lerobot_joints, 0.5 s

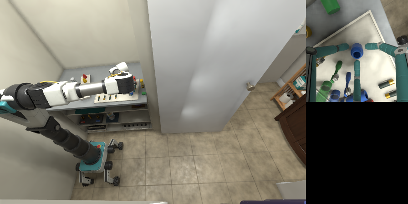R joints 64 81 -93 110 75 -65 -87, 424 -495 35, 0 0 -100, -50 87 0, 43, tips 0 -28 200, 24 14 200, -24 14 199. Torso joints 478. Base. Camera -407 -776 998, 59 7 -81, -2 -100 -9
{"j1.pos": 64.2, "j2.pos": 81.3, "j3.pos": -92.8, "j4.pos": 110.5, "j5.pos": 75.0, "j6.pos": -65.2, "j7.pos": -87.2, "grip.pos": 25, "thumb_x.pos": 0.0, "thumb_y.pos": -28.1, "thumb_z.pos": 199.8, "index_x.pos": 24.0, "index_y.pos": 13.8, "index_z.pos": 199.5, "middle_x.pos": -24.1, "middle_y.pos": 14.4, "middle_z.pos": 199.3, "t1.pos": 477.6, "forward.pos": 0.0, "left.pos": 0.0, "turn_left.pos": 0.0}

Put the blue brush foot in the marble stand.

{"j1.pos": 64.2, "j2.pos": 81.3, "j3.pos": -92.8, "j4.pos": 110.5, "j5.pos": 75.0, "j6.pos": -65.2, "j7.pos": -87.2, "grip.pos": 6, "thumb_x.pos": 0.0, "thumb_y.pos": -16.8, "thumb_z.pos": 199.6, "index_x.pos": 14.4, "index_y.pos": 8.0, "index_z.pos": 199.4, "middle_x.pos": -14.9, "middle_y.pos": 9.1, "middle_z.pos": 199.2, "t1.pos": 477.6, "forward.pos": 0.0, "left.pos": 0.0, "turn_left.pos": 0.0}
